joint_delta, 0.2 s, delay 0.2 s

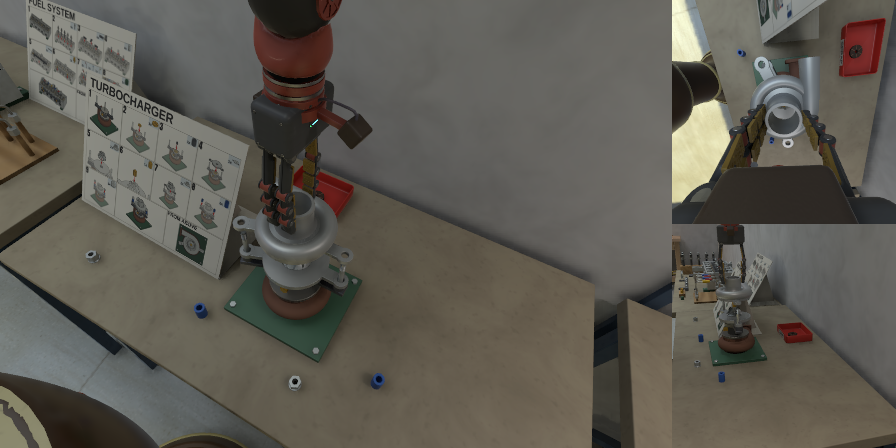R joints 32 9 38 99 0 34 -94, 453 -264 294, 1 0 -100, 88 -48 1, 56. Torso joints 415. Base. Camera 115 -308 672, 63 -4 -78, 5 -99 9

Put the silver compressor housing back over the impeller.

R501514511496500477499491 B500500500
